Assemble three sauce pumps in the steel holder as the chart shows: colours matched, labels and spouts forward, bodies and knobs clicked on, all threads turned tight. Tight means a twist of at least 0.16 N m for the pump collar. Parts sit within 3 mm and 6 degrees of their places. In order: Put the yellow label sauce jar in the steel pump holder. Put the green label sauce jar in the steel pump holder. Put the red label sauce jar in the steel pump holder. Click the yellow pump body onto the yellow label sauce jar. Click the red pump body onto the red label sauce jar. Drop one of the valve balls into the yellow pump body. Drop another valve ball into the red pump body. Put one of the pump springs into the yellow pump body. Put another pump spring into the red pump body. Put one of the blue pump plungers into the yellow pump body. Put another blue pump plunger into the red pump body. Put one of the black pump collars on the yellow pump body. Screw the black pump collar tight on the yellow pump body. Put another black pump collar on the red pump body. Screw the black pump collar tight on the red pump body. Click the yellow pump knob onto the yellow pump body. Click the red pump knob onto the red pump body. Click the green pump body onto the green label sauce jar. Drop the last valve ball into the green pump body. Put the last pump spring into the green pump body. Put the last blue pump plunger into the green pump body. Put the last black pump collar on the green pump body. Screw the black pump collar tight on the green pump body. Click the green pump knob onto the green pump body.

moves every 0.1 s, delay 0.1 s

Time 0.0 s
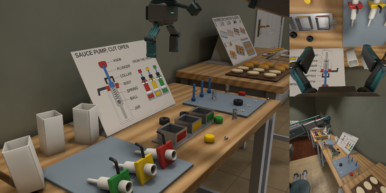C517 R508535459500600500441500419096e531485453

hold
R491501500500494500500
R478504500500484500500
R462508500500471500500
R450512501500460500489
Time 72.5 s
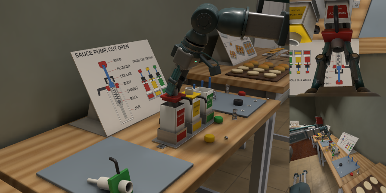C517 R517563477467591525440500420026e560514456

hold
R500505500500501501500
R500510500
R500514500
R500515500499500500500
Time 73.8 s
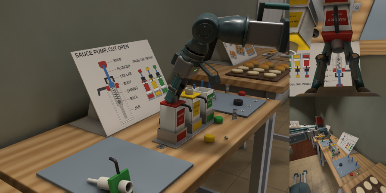C517 R517569477466590525440499420026e561520456

R500495500
R500493500
hold
hold
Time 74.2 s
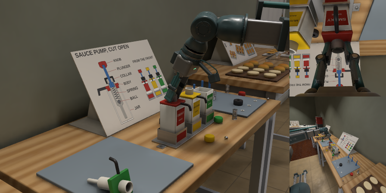C517 R517568477466591524440499420026e560518457

R500499500
hold
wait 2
R500503500
R500506500500500500519
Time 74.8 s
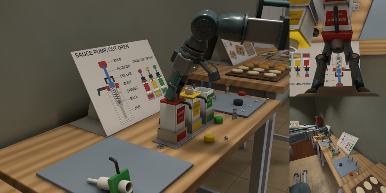C517 R517568477466591524440499420026e560518457

R500506500
hold
hold
hold
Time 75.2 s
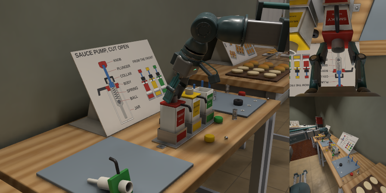C517 R517569477466591524440499420045e560519457

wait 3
R505486496
R513474492499500499500
R528474491498500496500
R542488493495500493485
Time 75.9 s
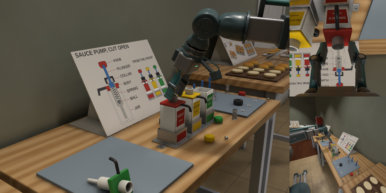C517 R520563475467591524440499420045e564513455

R554510498493500490500
R560528501491500488500
R561542504490500487500
R557550505490500486500
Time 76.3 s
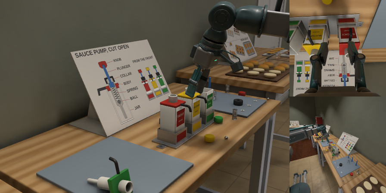C517 R539568475478596516440499420032e577517459

R551556505490500486500
R544559504490500487500
R531554503492500489500
R518544502495500492500
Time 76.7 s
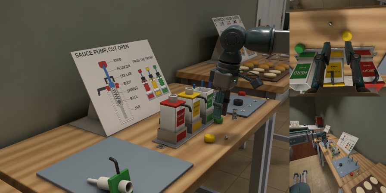C517 R557588476494600503440499420030e583532465

R508527501497500495500
hold
R501503500
hold
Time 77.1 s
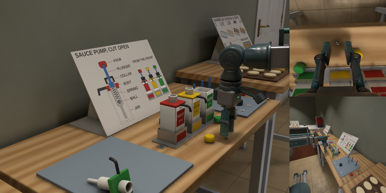C517 R560597477500600500440500420030e583538467

hold
R499506501
R499512501
R499514501
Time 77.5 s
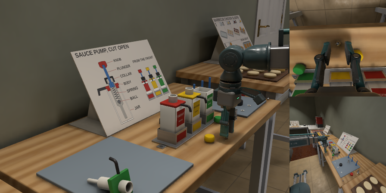C517 R560599477500600500440500420030e583540467

R500511500
R500506500
hold
hold
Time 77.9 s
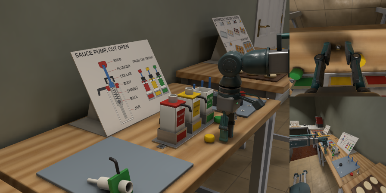C517 R560602477500600500440500420030e583542467

R500500500500500500470
hold
hold
hold
hold
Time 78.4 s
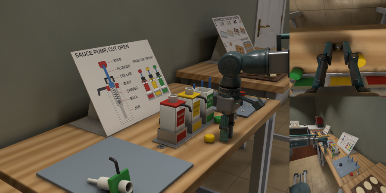C517 R560602477500600500440500420012e583542467

hold
hold
hold
R500483500
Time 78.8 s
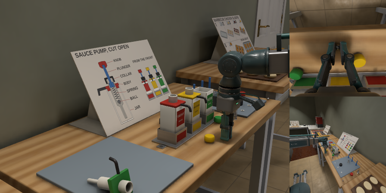C517 R560602477500600500440500420010e583542467

R498465501
R494445504
R488436508
R480433515
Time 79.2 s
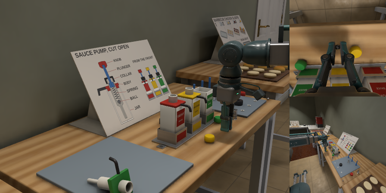C517 R559592478500600500440500420010e582534468

R471435521
R461443529
R454453534
R451469536
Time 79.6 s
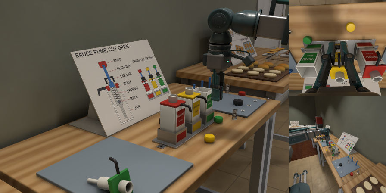C517 R550569484500600500440500420010e572515474

R453484534
R467502524
R482513514
R494514505
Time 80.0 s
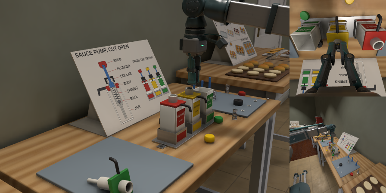C517 R533562496501600499440500420010e555509486

hold
R500502500
hold
hold
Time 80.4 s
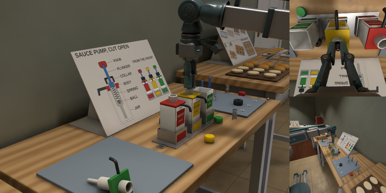C517 R532565497500600500440500420010e554511486

R500500500500501500514
hold
hold
hold
hold
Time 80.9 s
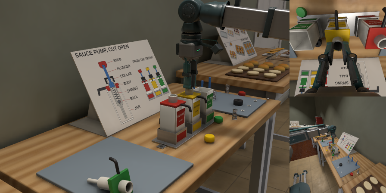C517 R532565497500600500439500421024e554511486

hold
hold
hold
R502489508
R504479519
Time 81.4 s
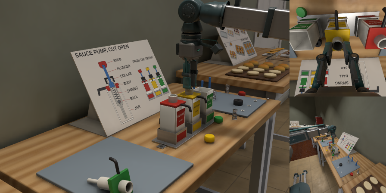C517 R532564497500600500439500421024e554511486

R508479539
R512487556500500500506
R515497567
R516504570
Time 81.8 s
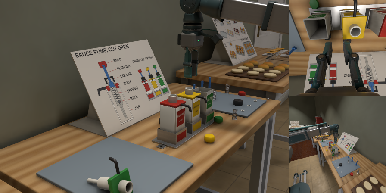C517 R536558515500600500439500421029e557505502

R516509570
R516513570
R516515570
R516517570
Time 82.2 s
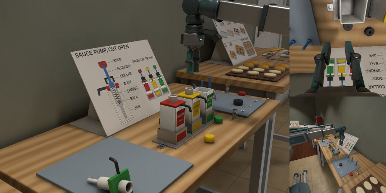C517 R541562540500600499439500420030e560509524

R515519569
R515520569
R515521568
R516523568
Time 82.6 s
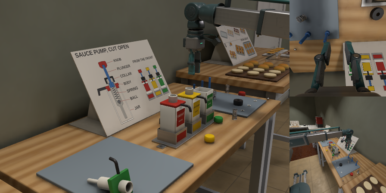C517 R547569565500600499439500420030e564514547

R515525567501499500500
R515526567
R514528566
R515530565
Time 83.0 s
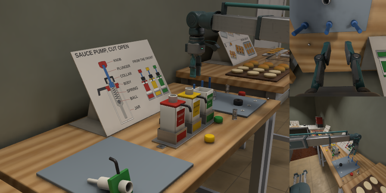C517 R552579589500600500440500420030e567523570

R514534562
R513537558
R510537545
R507533530
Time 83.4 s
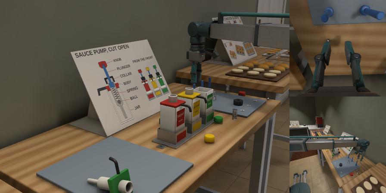C517 R556592610500600500440500420030e570534590

R503521514
R502510505
R501502501
hold
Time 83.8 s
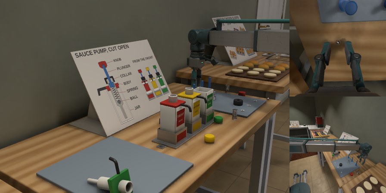C517 R557597614500600500440500420030e570539593

hold
R500507500
R500513500500501500500
R500515500
R500511500
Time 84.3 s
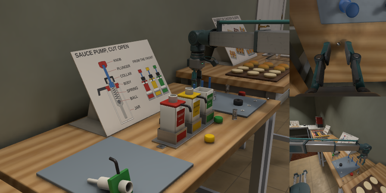C517 R557600614500600500440500420030e570542593

R500506500
hold
hold
R500500500500500500470
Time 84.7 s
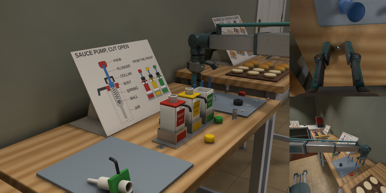C517 R557602614500600500439500420030e570543593

hold
hold
hold
hold
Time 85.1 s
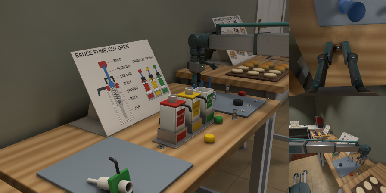C517 R557602614500600500439500420011e570543593

hold
hold
hold
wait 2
R499485497
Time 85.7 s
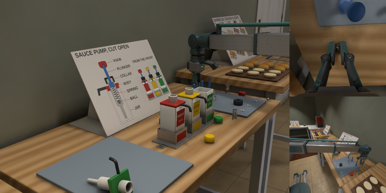C517 R557602614500600500439500420010e570543593

R497470491
R493458474
R488457458
R483461444
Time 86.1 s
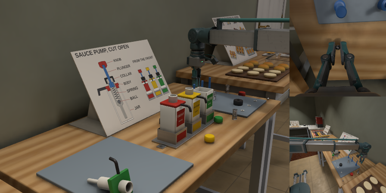C517 R556591608500600500439500420010e569532585

R481466437
R480471434
R480475433
R479478432
